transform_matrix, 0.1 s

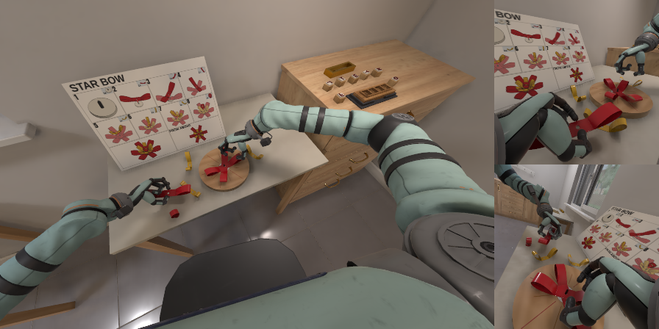R 461 -55 76, -32 25 -92, 46 88 8, 18, tips 14 18 90, 14 61 91, 5 37 62. L 388 163 46, -7 -70 -71, -100 9 0, 11, tips 15 -22 91, 15 -54 92, 5 -37 54. Base. Camera 132 -17 553, 51 -15 -84, -23 -97 3
right matrix: -0.830 0.460 -0.317 0.461 0.396 0.885 0.246 -0.055 0.394 0.079 -0.916 0.076; gripper: 0.018; thumb: 0.014 0.018 0.090; index: 0.014 0.061 0.091; middle: 0.005 0.037 0.062
left matrix: -0.065 -0.996 -0.069 0.388 -0.707 0.095 -0.701 0.163 0.704 0.003 -0.710 0.046; gripper: 0.011; thumb: 0.015 -0.022 0.091; index: 0.015 -0.054 0.092; middle: 0.005 -0.037 0.054
base: 0.000 0.000 0.000

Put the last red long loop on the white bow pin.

right matrix: -0.830 0.529 -0.177 0.458 0.477 0.837 0.267 -0.070 0.289 0.138 -0.947 0.079; index: 0.013 0.061 0.091
left matrix: -0.174 -0.968 -0.179 0.404 -0.688 0.249 -0.682 0.124 0.705 0.004 -0.709 0.049; gripper: 0.000; thumb: 0.015 -0.029 0.088; index: 0.016 -0.045 0.088; middle: 0.005 -0.038 0.053
